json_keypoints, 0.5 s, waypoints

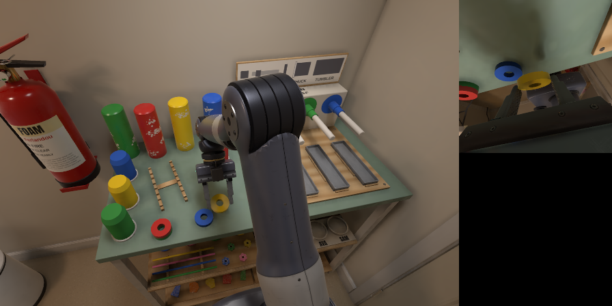R 400 86 65, -57 0 -82, 0 -100 0, 57. Base. Head -12 44. Camera 22 137 637, 70 -15 -70, -21 -98 0
{"arm": {"points": [468.3, 85.6, 163.3, 399.9, 123.9, 64.7, 400.2, 47.3, 64.5]}, "base": [0.0, 0.0, 0.000], "head": [-0.210, 0.768]}

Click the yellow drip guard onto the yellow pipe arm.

{"arm": {"points": [429.2, -64.4, 213.7, 429.5, -31.2, 93.7, 430.2, -98.0, 93.8]}, "base": [-0.1, 0.0, 0.000]}
